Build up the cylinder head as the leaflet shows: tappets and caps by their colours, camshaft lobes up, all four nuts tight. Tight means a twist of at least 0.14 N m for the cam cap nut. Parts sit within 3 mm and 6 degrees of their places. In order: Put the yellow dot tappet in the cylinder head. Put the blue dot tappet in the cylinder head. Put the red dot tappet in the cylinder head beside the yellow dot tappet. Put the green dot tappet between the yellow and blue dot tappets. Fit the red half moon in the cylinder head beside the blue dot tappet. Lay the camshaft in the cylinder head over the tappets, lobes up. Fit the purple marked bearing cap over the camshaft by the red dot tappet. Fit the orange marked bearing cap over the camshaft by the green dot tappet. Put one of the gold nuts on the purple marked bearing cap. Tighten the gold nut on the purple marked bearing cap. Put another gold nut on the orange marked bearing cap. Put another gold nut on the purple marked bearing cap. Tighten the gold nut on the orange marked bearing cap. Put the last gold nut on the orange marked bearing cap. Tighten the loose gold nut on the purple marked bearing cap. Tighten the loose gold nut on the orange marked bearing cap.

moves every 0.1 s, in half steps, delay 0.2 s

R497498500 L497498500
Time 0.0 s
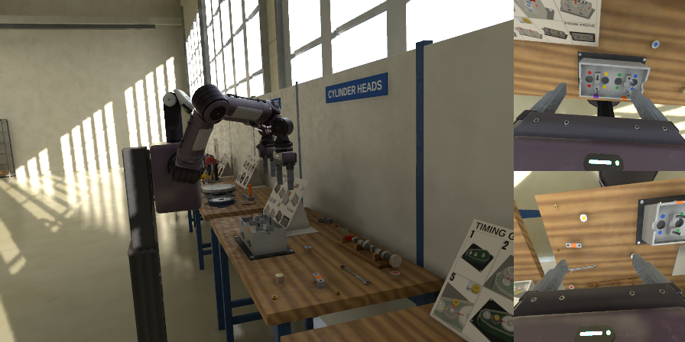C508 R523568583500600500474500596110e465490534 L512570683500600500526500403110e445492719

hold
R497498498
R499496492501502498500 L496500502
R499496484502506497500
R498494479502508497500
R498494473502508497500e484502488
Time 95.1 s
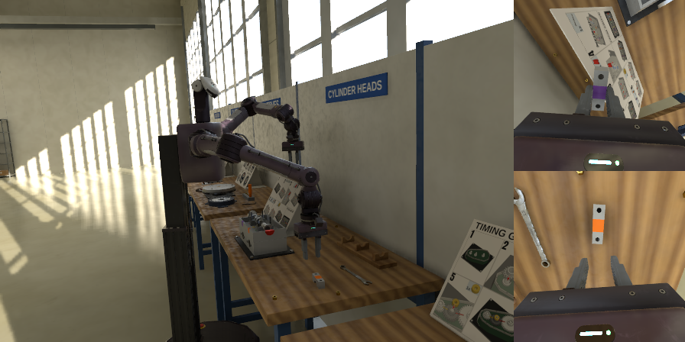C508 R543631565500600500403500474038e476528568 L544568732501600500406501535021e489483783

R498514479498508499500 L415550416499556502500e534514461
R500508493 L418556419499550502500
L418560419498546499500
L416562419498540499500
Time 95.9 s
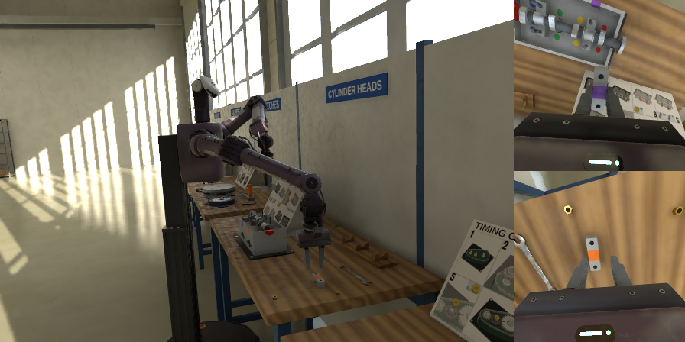C508 R543635553500600500401500486038e478530569 L505590692500600501460499592021e504487755

L454550458498514499500e514530431
L471540476499510502500e510526453
L486528489499506502500
L494514498
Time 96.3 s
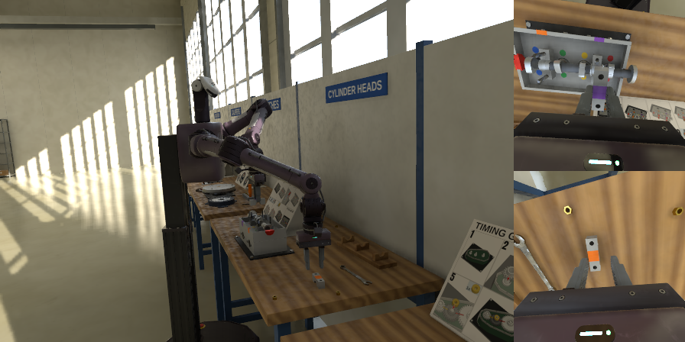C508 R543635553500600500401500486038e478530569 L494601680500600500472500596021e507491742

L496504502
hold
hold
hold
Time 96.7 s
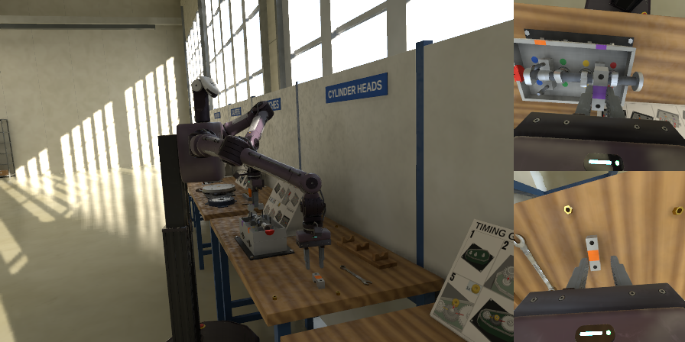C508 R543635553500600500401500486038e478530569 L493606678499600500475500597021e508494738

hold
R496496505 L499498504
hold
hold
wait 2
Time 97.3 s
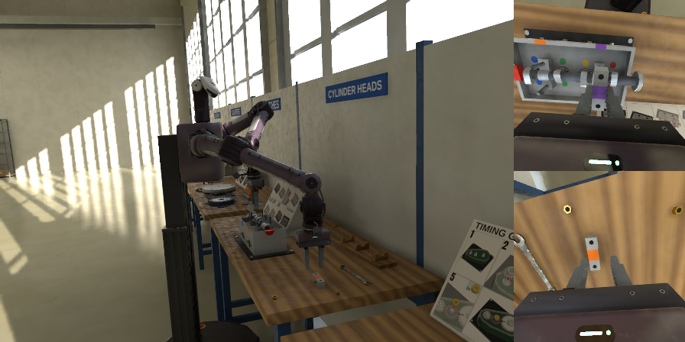C508 R543635554500600500401500486038e478530569 L493606679499600500475500597021e508494739

L500502503
L503506502500498497500
L504506501
L503506500500498500500
L500506500
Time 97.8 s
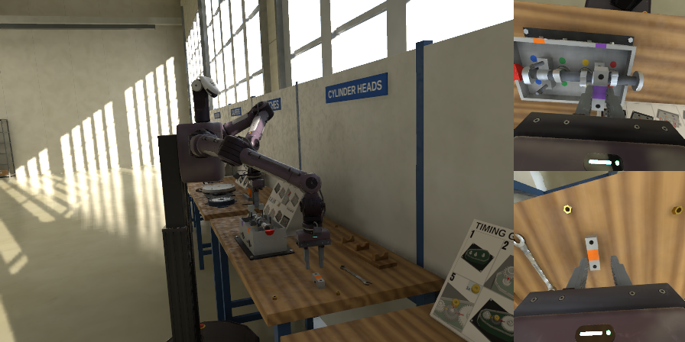C508 R543635554500600500401500486038e478530569 L494607679500600500474500597021e508494738

L499508502
L498510503
L498510503
L498508503
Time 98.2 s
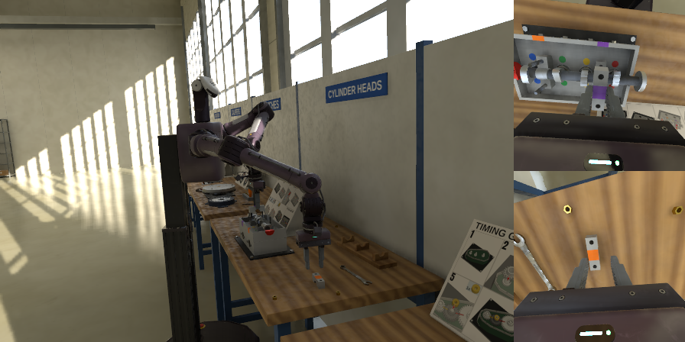C508 R543635554500600500401500486038e478530569 L494608678500600500473500596021e508495738

L498508503
L497510500
L497510500
L499508502
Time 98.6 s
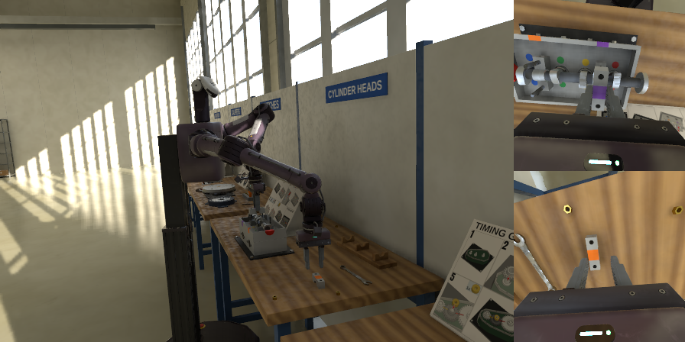C508 R543635554500600500401500486038e478530569 L494611678500600500473500596021e509497737

L498508503
L498510503
L499510502
L499508502
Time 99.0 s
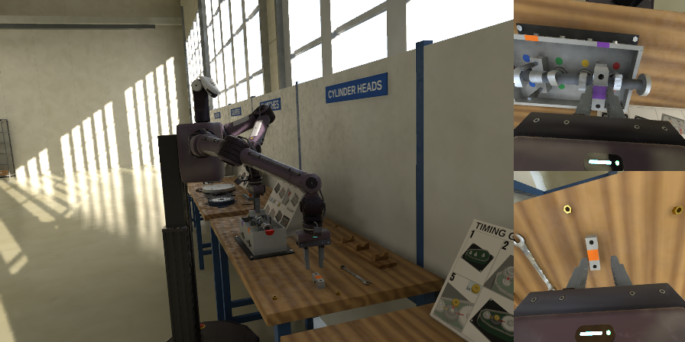C508 R543635554500600500401500486038e478530569 L494613678500600500473500596021e510499736

L496508502
L496510502
L499510502
L499508502
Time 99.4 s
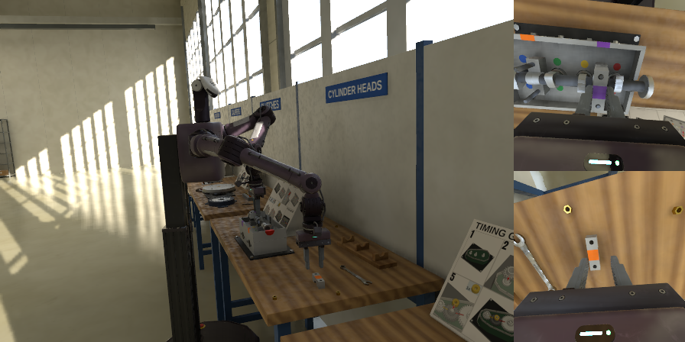C508 R543635554500600500401500486038e478530569 L494615678500600500473500596021e510500735

L498508503
hold
L499500502
hold
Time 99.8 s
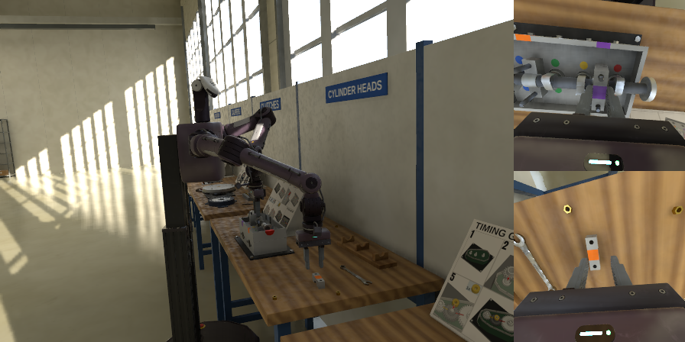C508 R543635554500600500401500486038e478530569 L494618678500600500473500596021e510502735

hold
L499500502500500500510
L499500502500500500507
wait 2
L496500502
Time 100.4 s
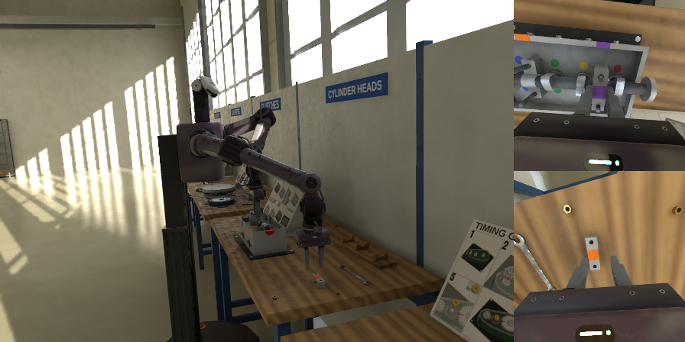C508 R543635554500600500401500486038e478530569 L494618678500600500473500596029e510502734

hold
R502506504 L498490503
R510520507 L499474502
R514530508499498502500 L508462509500496500500
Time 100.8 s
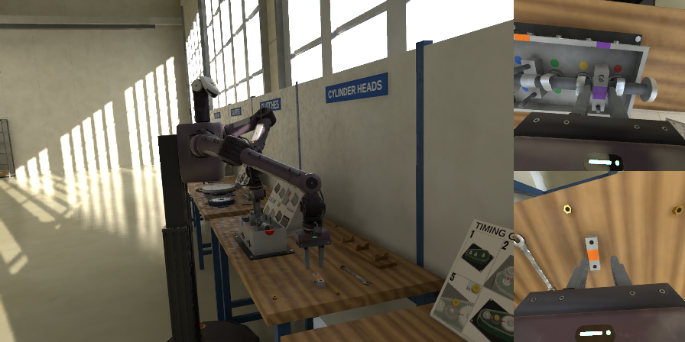C508 R543635554500600500401500486038e478530569 L494618678500600500473500596028e510502734

R512534507 L523458520500490500497
R506532505500498500500 L540466533500484500500e494474545
R500524503 L556480542500476500500e496484549
R496514502498500499472 L553502540500476500500
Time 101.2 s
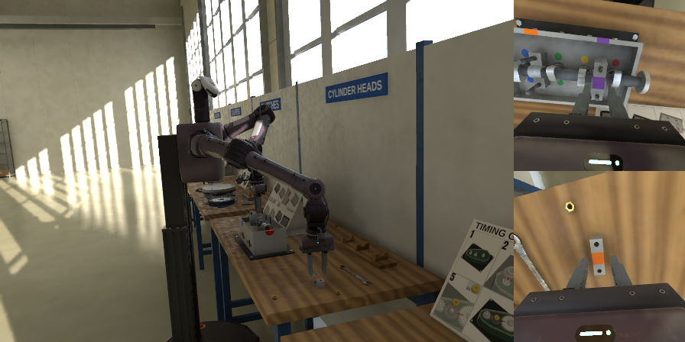C508 R546642555499600500401499485038e484535574 L498610681500600500468500595028e509496742

R498506503 L537526530500482500500
L520536517501488498500
L507532508501492498500
L499520502
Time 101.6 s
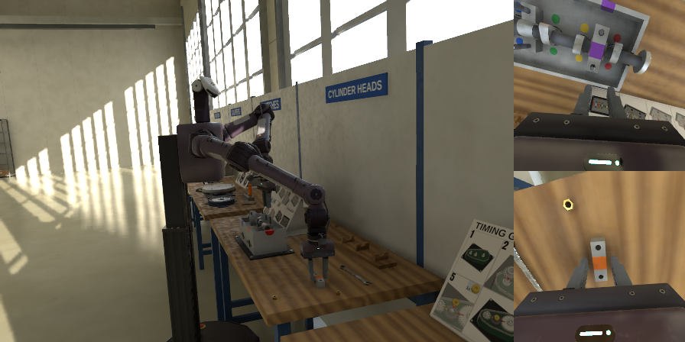C508 R546645555500600499401500485038e485536574 L508613689500600500454500589025e510499748

L498508503
R496496502 L498500503498500499500
hold
hold
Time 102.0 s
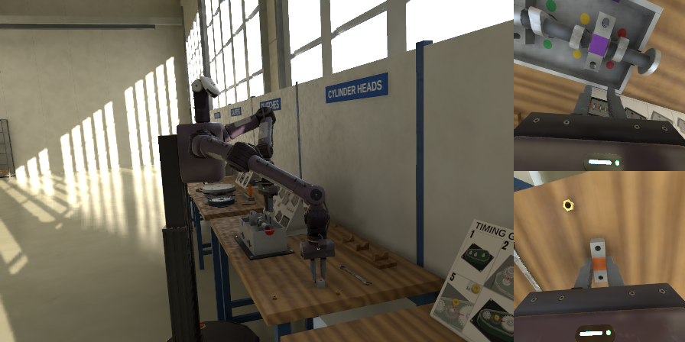C508 R546646555500600499401500485022e484536574 L509616689500600501452500588025e511501747

hold
hold
R497478508500498500500 L509488514
R494458515500496500500 L523474530
R487450540500490500500e482468484 L534458545
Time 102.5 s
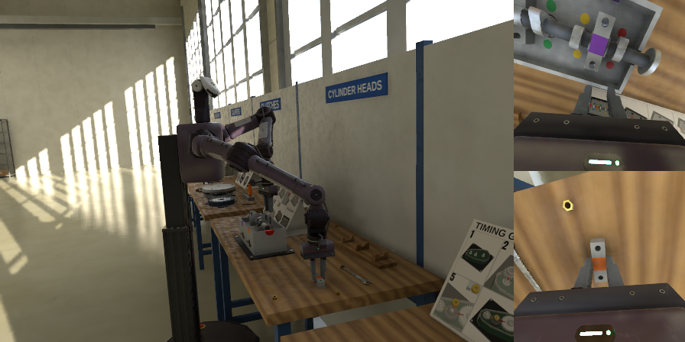C508 R546645555500600499401500485022e484535574 L509616689500600500452500588025e511500749

R480450567500484500500e477466480 L542448554
R476452585500478500500 L550440560
R475456594502472501500 L554438565e468460556
R475462594502468501500 L557438568e466464549
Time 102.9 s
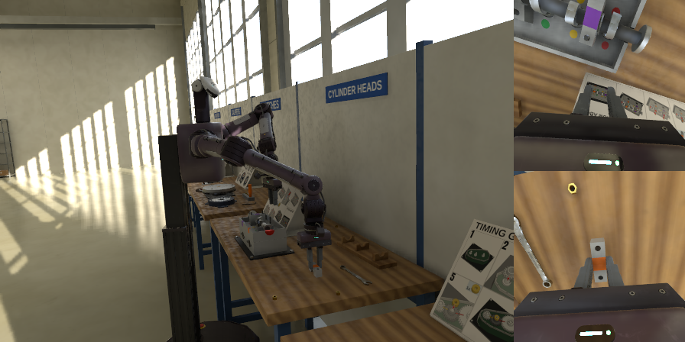C508 R544636563500600499403500478022e479529570 L516608697500600500452500588025e507495758

R477464590500466500500 L558438566500498500500e466470545
R476468585500464500500 L557440568500494500500e472488547
R478470579502464501500 L556444569502490501500e480502547
R480472573502464501500 L552450571502484501500
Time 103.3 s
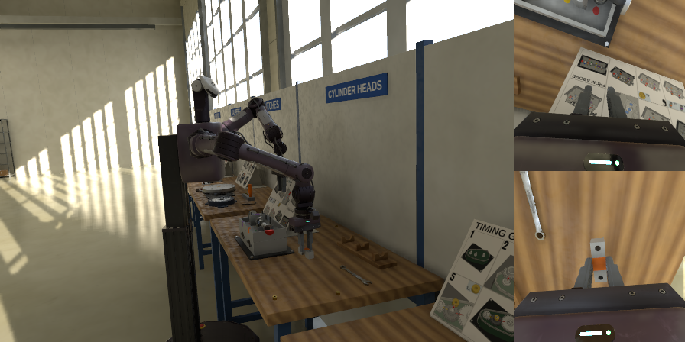C508 R538627585500600499412500452022e474524567 L530593714501600499451501587025e497486774

R482474567500464500500 L550458567500478500500
R483476562500464500500 L543470560501478498500
R483478560500464500500 L533478552501480498500
R484478558500464500500 L528484546500480500500
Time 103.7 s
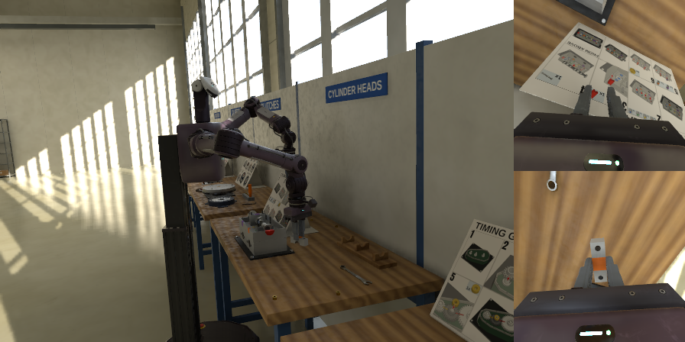C508 R534621600500600499429500430022e475523567 L542582729500600499440500580025e493486781

R484478558502464501500 L525490544500480500500
R484478558502464501500e527484518 L523496542500480500500
R484478558500464500500 L522502541501480498500
R485478556500464500500 L520506537501480498500
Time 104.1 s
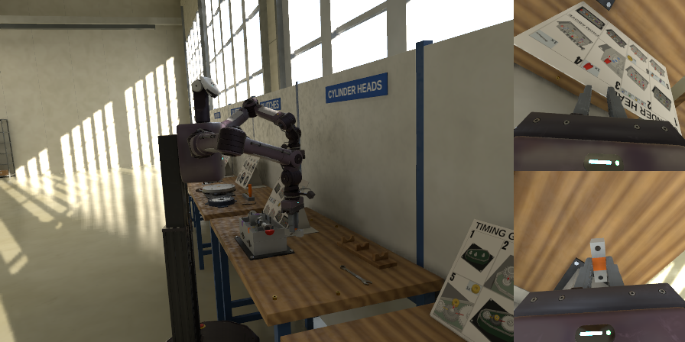C508 R530617613500600500451500413022e478520570 L549580738500600499428500570025e492487784

R484478558500464500500 L519510532500482500500
R482478557500464500500 L517514528500482500500e514524505
R484478558500464500500 L515516524500482500500e514526505
R483476562500464500500e536478532 L513520522500482500500
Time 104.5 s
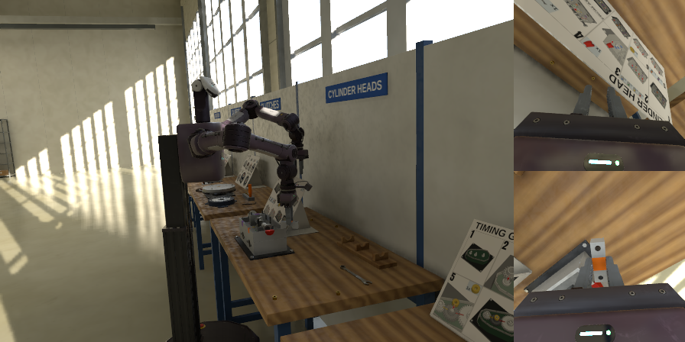C508 R528613624500600500474500403022e482518572 L553581746500600500420500560025e492489785

R481476566500464500500e538466539 L514524521501480498500
R480474570502464501500e539468542 L514528518501478498500
R480472573502464501500e539474544 L512532517500478500500
R479470582500464500500e543474552 L515538514500476500500
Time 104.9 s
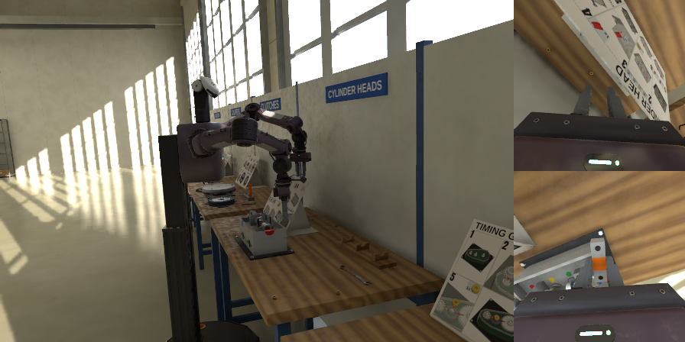C508 R524608639500600500505500400022e491512581 L557587751500600500411500545025e495494787

R476468589500466500500e544458568 L516542512500474500500
R475468594500468500500e542456577 L514546511500472500500e521540496
R474468595500472500500e540470577 L513548510501472498500e520548500
R474476588502478501500e534484571 L511544506501474498500
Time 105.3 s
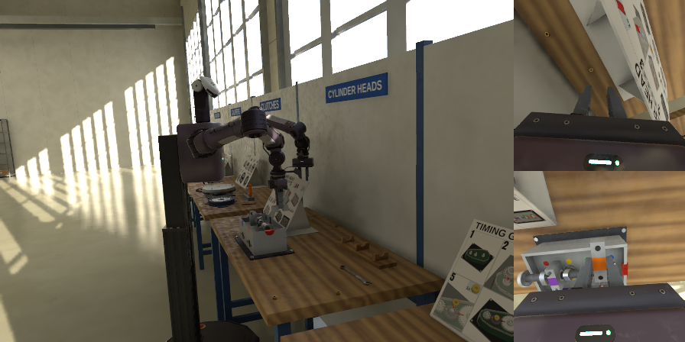C508 R519601658500600500532500405022e500503595 L561596754500600500404500527025e499501786

R479484574502482501500 L509538502498478499500
R486496549501488498500 L508538499498480499500
R491506528501492498500 L508540499501480498500
R493506512 L510546497501480498500
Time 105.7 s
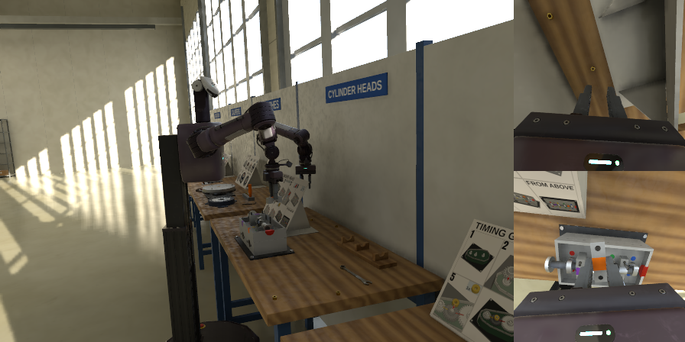C508 R514597676500600500547500412022e506501609 L564606756500600500400500509025e502508786

L511556498500478500500e519550484
L513572502500476500500e520566483
L515584506500474500500e522566474
L510584510500476500500e519558472
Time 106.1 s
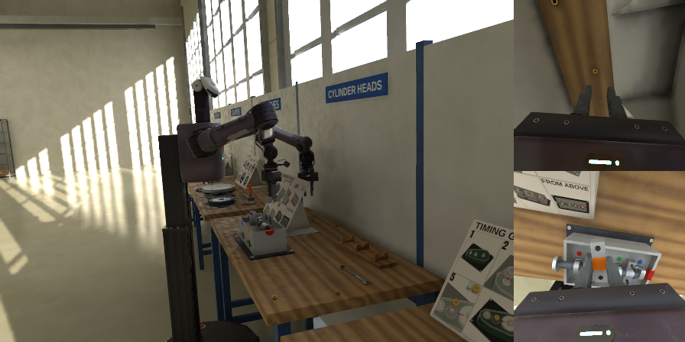C508 R513598679500600500549500413022e506501610 L567618756500600500400500492025e505519783

L503572512501482498500
L498554509501488498500
R497498498 L496534505500492497500
L496516502
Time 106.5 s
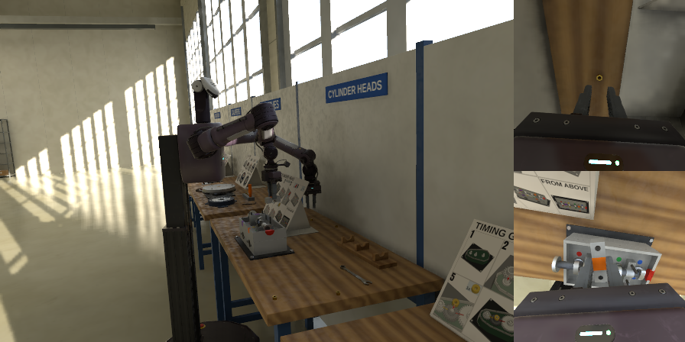C508 R513598679500600500549500413022e506501610 L569635758499600500403500476025e508529780

hold
hold
L497498498
hold
hold
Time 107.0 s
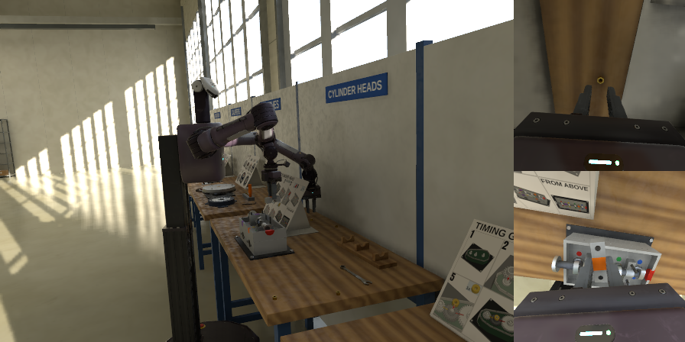C508 R513598679500600500549500413022e506501610 L569639759500600500404500473025e507531780

R497498498 L497496498
R498500496 L495496496
R498500496
L497498498
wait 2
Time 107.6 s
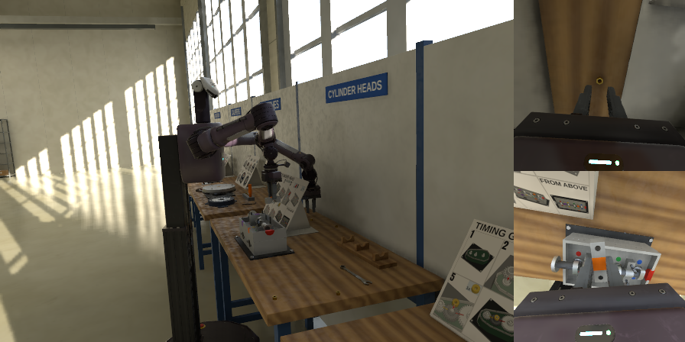C508 R513598678500600500549500413022e506502610 L569639759500600500404500473025e507531780

L498514496
L496530495
L496536495
L498532496
L497526498
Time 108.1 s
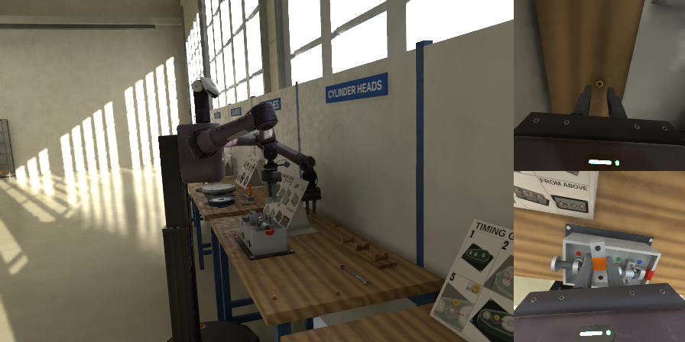C508 R513598678500600500549500413022e506502610 L569643758500600500404500473025e508534778

L497518500500500500474
L497510498
L497504498
hold
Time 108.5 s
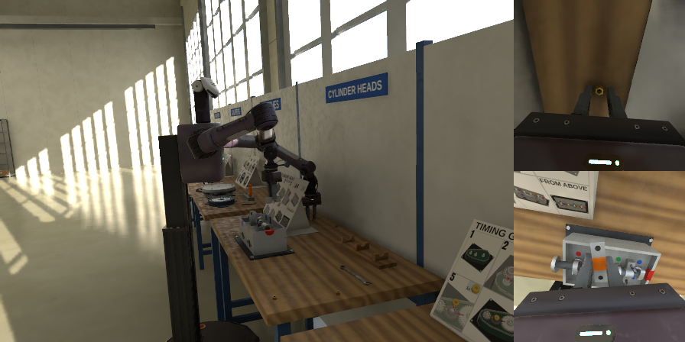C508 R513598678500600500549500413022e506502610 L569649758500600500404500473025e509537776

hold
hold
hold
L497480500500498500500
L494462505500496500500
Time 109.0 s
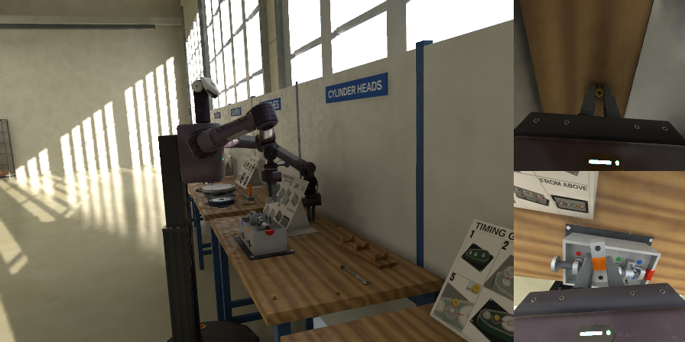C508 R513598678500600500549500413022e506502610 L569650758500600500404500474012e509538776

L490452520500490500500
L483450540500484500500e486468535
L480452550500478500500
L478456553502472501500
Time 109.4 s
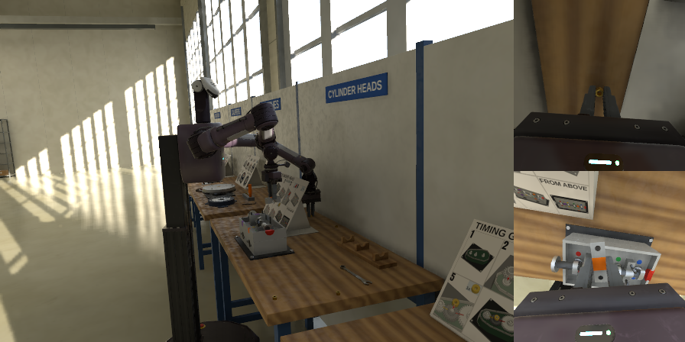C508 R513598678500600500549500413022e506502610 L568643760500600500405500470012e507534780

L479464552502474501500
L482466547500482500500
L486474535500488500500
L489482522
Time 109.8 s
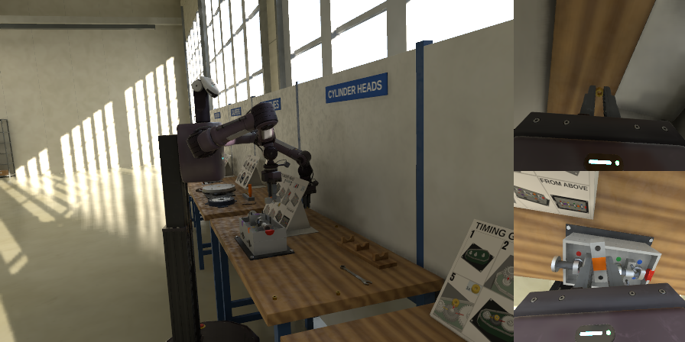C508 R513598678500600500549500413022e506501610 L564633773500600500413500451012e500527792

L492490511500498500500
hold
hold
hold
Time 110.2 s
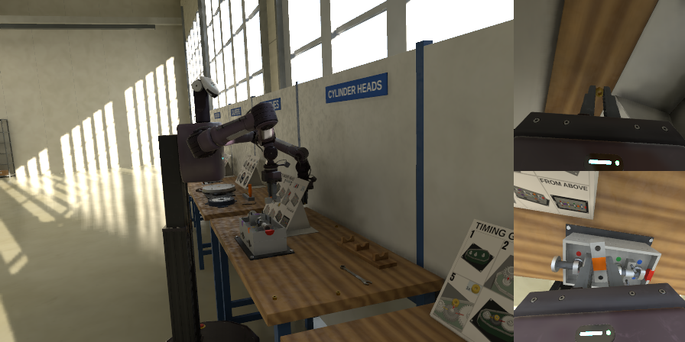C508 R513598678500600500549500413022e506501610 L562630777500600500415500447012e498526795

B500500499
B498497490
B496492473
B494487455
B492484444
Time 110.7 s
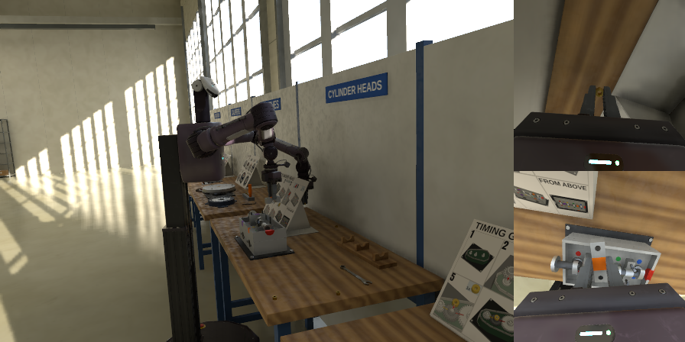C508 R513598676500600499547500412022e502501605 L563631774500600499414500449012e500526791

B491483442
B492485448
B495489461
B497494480
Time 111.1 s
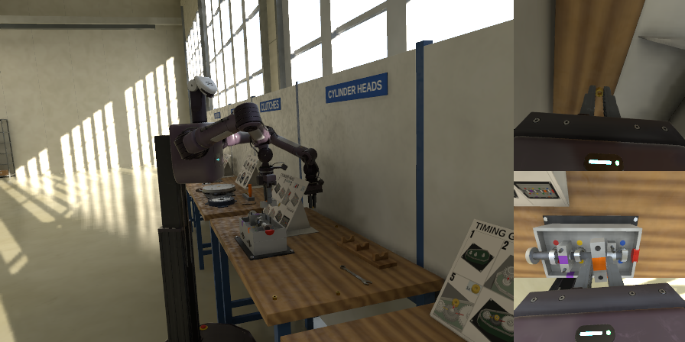C508 R506598656500600500534500406022e488501590 L571630745500600500407500463012e510526774

L501504508
hold
hold
hold
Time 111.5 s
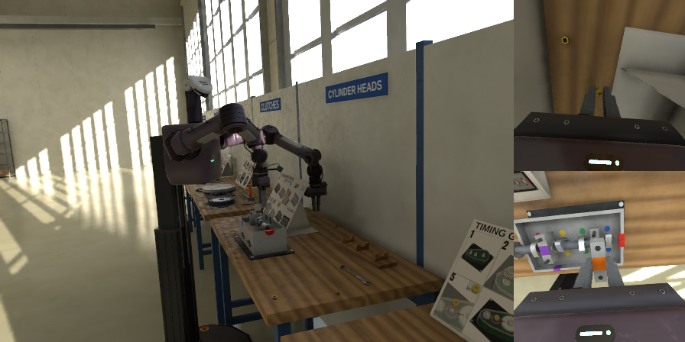C508 R501598646500600500526500404022e479501583 L572630731500600500405500470012e515526764

hold
hold
hold
hold
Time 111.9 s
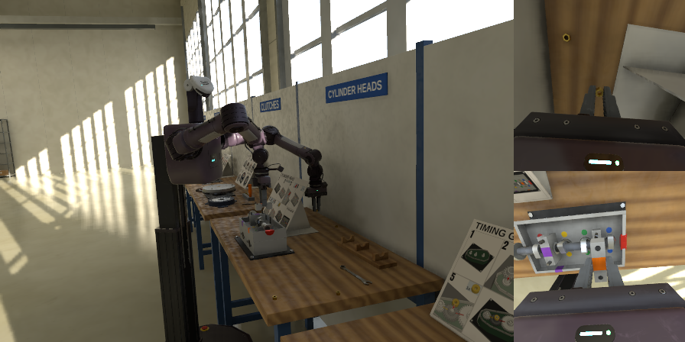C508 R502598647500600500527500404022e479501583 L573630732500600500405500469012e515526764

R499502502 L497498500
R498514506
R497528508
R498532506
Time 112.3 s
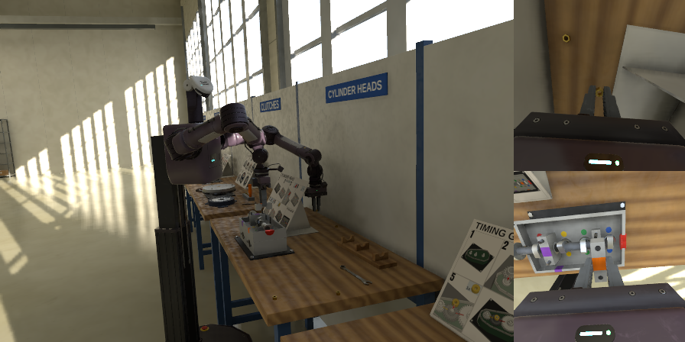C508 R502599648500600500527500404022e480502583 L573630732500600500405500469012e515526764

R499528502
R497514500
hold
hold
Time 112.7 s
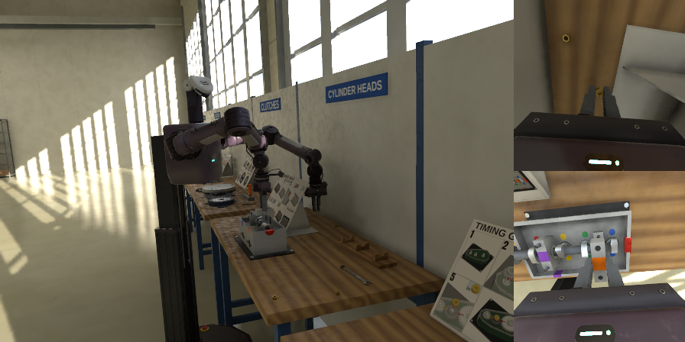C508 R502606649500600500527500404022e482506585 L573630732500600500405500469012e515526764

hold
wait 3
R497500498
hold
R497498498
